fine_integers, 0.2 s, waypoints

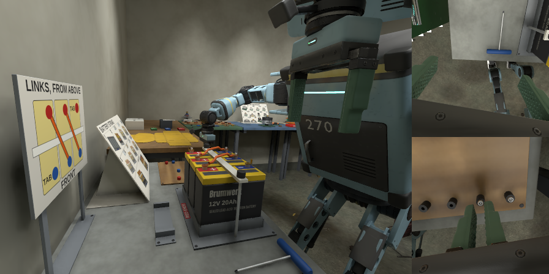R 284 -550 56, 0 0 -100, -6 -100 0, 13. L 470 176 334, -1 0 -100, -34 -94 0, 110. Base. Camera 751 364 352, -44 -88 -19, -90 44 5
28365,-54997,5557,31357,-934,-55,1273,47047,17636,33360,30923,-5469,-110,10953,0,0,0

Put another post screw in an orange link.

28363,-54898,3508,31362,-935,-67,1273,47032,17612,33340,30925,-5471,-111,10953,16,-1,1
